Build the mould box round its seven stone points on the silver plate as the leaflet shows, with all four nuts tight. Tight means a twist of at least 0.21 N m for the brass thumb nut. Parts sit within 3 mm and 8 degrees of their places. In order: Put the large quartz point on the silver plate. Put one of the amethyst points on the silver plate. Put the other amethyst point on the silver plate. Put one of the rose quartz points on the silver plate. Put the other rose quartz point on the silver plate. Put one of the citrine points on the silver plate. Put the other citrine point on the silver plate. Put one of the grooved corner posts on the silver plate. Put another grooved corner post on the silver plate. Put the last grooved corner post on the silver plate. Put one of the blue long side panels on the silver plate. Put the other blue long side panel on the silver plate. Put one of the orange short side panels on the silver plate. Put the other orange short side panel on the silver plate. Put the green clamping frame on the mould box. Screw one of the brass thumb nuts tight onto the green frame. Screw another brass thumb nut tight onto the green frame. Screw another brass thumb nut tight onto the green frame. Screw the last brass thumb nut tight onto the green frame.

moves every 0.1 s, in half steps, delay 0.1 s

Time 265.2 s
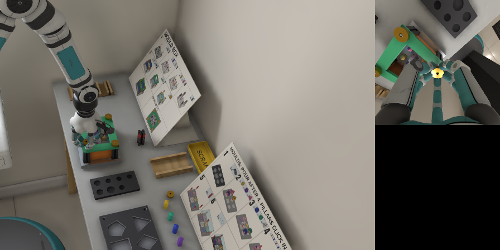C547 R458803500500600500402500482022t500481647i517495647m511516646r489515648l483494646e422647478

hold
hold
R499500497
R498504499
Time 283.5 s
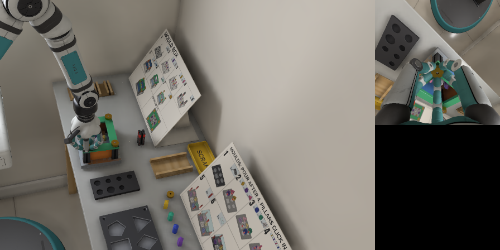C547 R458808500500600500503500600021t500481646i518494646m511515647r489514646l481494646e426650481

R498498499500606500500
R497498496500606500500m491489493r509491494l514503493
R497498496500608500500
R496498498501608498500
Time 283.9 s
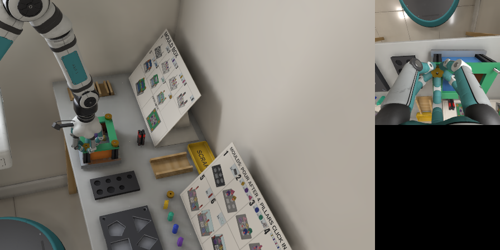C547 R458808500500600500567501574021t500481646i518494646m511515647r489514646l481494646e426650481

R498498499501606498500
R498498499500606500500i487502494r509490493
R498498499502608501500
R498498499500606500500
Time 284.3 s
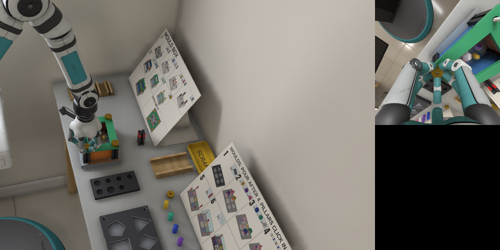C547 R458808500500600500600500493021t500481646i518494646m511515647r489515646l481494646e426650480

R498498499500606500500
R498500499500608500500
R498500499500608500500
R498498499500606500500
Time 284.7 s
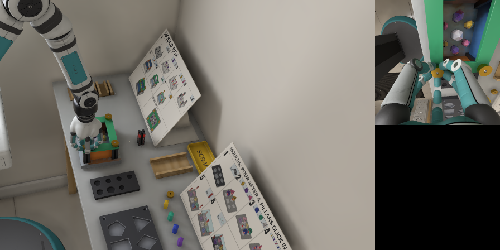C547 R458808500500600500571500430021t500481646i518494647m512515647r489515646l481494646e426650481

R498498499501604498500
R498500499501604498500
R498500499500602500500
R498498499500602500500
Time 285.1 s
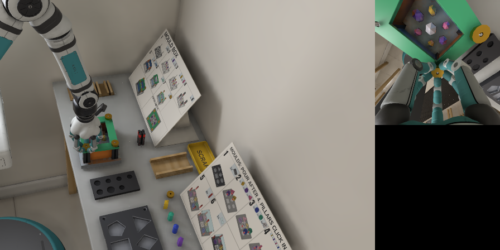C547 R458808500500600500501500400021t500481646i518494647m512515647r490515646l482495646e426650481

R498498499500602500500
R498500499500600500500
R498500499500574500500
R498498499501534498500m489489492r508490493l514502492
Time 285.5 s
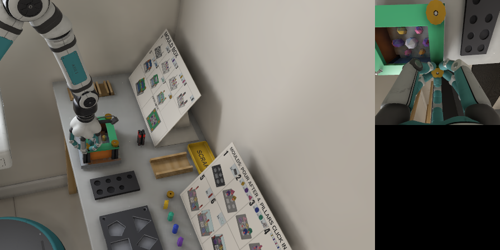C547 R458808500500600500433500425021t500481646i518494647m512514647r490515646l482495646e426650481

hold
hold
Rt500507497i490502495m492492495r505493496l510501495
R498498499502496501500t500502499i497501499m498498499r502498499l503501499
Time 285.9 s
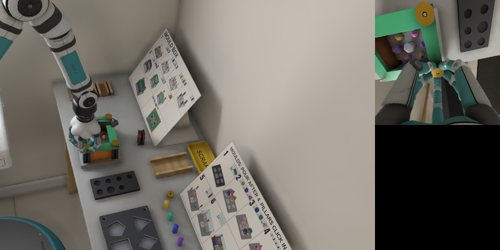C547 R458808500500600500428500431021t500481646i518494647m512514647r490515646l482494646e426650481

R498498499502488501500t500499500i501500500m500501500r500501500l499500500
R501500498500476500500r500501500
R499500497500444500500t500499500m500500499r500501500l499500500
R498500499500412500500t500499500i501499500m501500500r500501500l499500500
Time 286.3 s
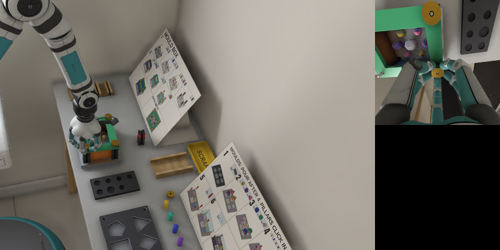C547 R458808500500600500438500421025t500480646i520494647m512516647r488516647l480494646e426650481

R499498497500400500500t500496500i502498500m503502500r499503500l497499500
R499498497500398500500t500494499i504497499m504505499r497504499l496499500
R499498497500396500500t500496500i504498499m504505499r497504499
R499498497502396501500m501503499r498502500l498499500
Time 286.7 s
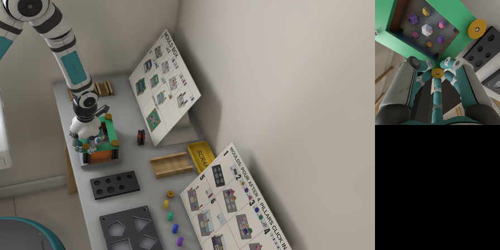C547 R458808500500600500518500402034t500474646i523492647m516520647r486519646l477493646e426650481

R499498497502396501500i501500500
R499498497500396500500l499499500
R499498497500396500500
R498498499500398500500m499499500
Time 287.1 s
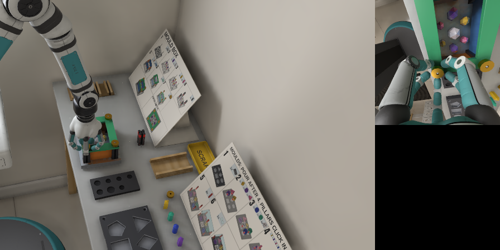C547 R458808500500600500577500436036t500474647i525492646m516521646r485520646l476492646e426650481

R499500497500398500500
R499500497500396500500
R499498497500396500500
R499498497500398500500
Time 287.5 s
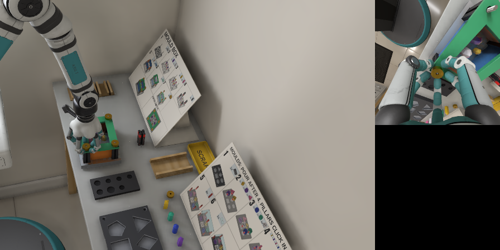C547 R458808500500600500598500518035t500474647i525492646m515520646r485520646l476492646e426651481

R497498496500398500500
R499498497500396500500
R499498497500396500500
R499498497500396500500
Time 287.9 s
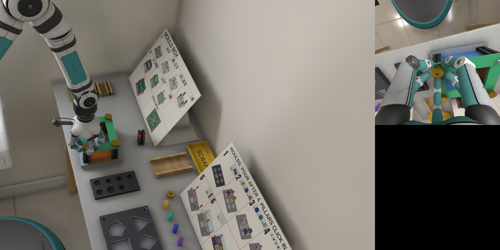C547 R458808500500600500565500576035t500474647i525492646m515520646r485520646l476492646e426650481

R498498499500396500500
R498498499500398500500
R497498496500398500500
R497498496500396500500
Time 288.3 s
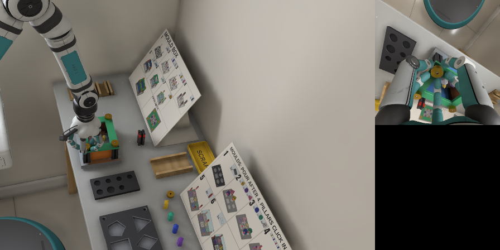C547 R458808500500600500494500600035t500474647i525492646m515520646r485520646l476492646e426650481

R499498497500396500500
R499500497500398500500
R499500497500398500500
R499498497500396500500
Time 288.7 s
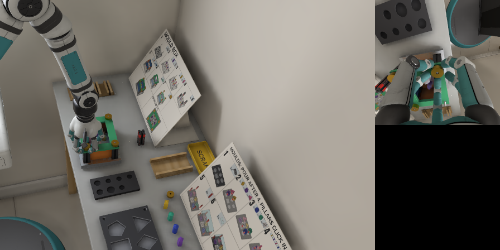C547 R458808500500600500419500559035t500474647i525492646m515520646r485520646l476492646e426651481

R499498497500396500500
R499498497500396500500
R499498497500398500500
R499498497500424500500
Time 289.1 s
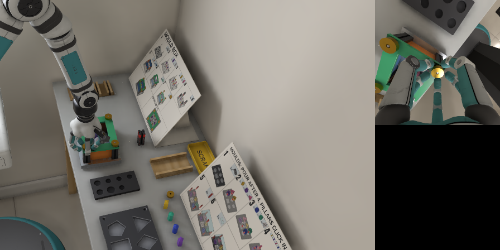C547 R458808500500600500400500494035t500474647i525492646m515520646r485520646l476492646e426651481

R499498497502466501500
R499498497502492501500
hold
hold
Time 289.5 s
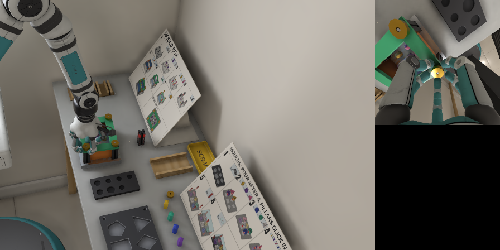C547 R458808500500600500405500470035t500474647i525492646m515520646r485520646l476492646e426651481

Rt500504500i497501500m498498500r502497500l503501500
Rt500505500i496502500m497497500r503496500l504501500
R496498498500502500500t500505500i496502500m497497500
R496498498500504500500t500505500i495502500m497496500r503496500l504502500
R499500497500516500500t500505500i495501500m498496500r503496500l504502500
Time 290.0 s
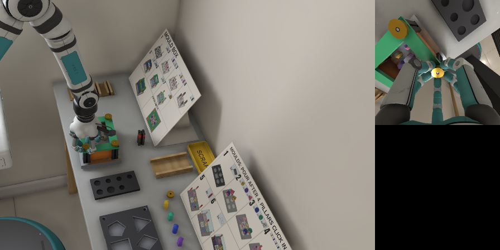C547 R458808500500600500404500471027t500479647i521493647m512518646r488517646l479493646e426650481

R499500497500534500500t500500499i500500499m498496500r503496500l504502500
R499500497500558500500t500499499i501500499m501500500r500500499l505501500
R499500497500582500500t500505498i494503498m497496498r503496498l504500498
R499500497500598500500t500509497i489504495m493493495r505492495l509502495
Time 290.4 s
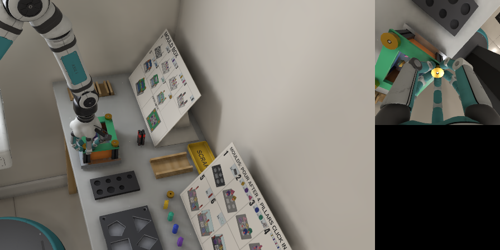C547 R458808500500600500400500504025t500479647i521493647m513516647r489516647l481495647e426650481

R499498497500604500500t500512495i484505492m490488492r508487492l514504491
R499498497500606500500r508488492
R497498496500608500500
R497498496500608500500i486504493l513502493
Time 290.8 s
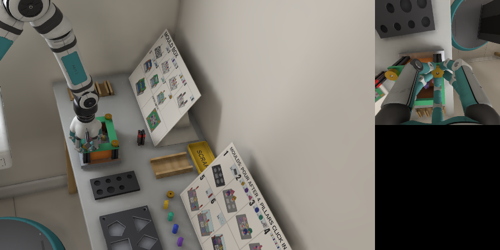C547 R458808500500600500432500573021t500481647i519494646m512515646r490515646l482496646e426651481

R496498498500606500500
R496498498500606500500
R496498498500606500500
R496498498500608500500
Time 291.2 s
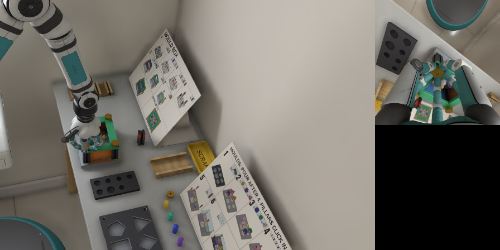C547 R458808500500600500505500600021t500481647i519494646m511515646r489514646l482495646e426651481

R496498498500608500500
R498498499500606500500
R498498499500606500500
R496498498500606500500
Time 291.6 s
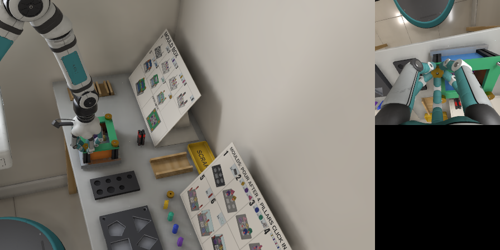C547 R458808500500600499582500557021t500481647i518494646m511515646r489514646l482495646e426651481

R496498498502608501500t500511494i486503493m492490493r510490493
R498498499502608501500
R498498499500606500500
R498498499500606500500
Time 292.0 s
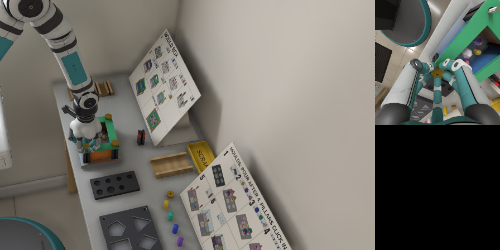C547 R458808500500600500600500491021t500482646i518494646m511515646r490515646l482496646e426651481

R498498499500608500500
R498498499500608500500
R498498499501606498500m490490493r509488492l513501494
R498498499501606498500
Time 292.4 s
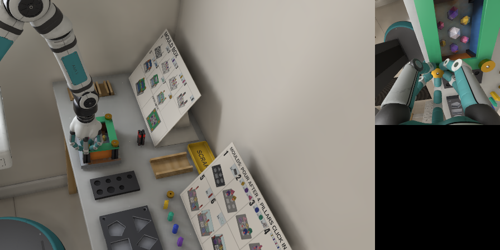C547 R458808500500600500554500416021t500482646i519494646m512515646r490515646l482496646e426651481

R498498499500604500500
R498498499500602500500
R498498499500602500500
R498498499500602500500
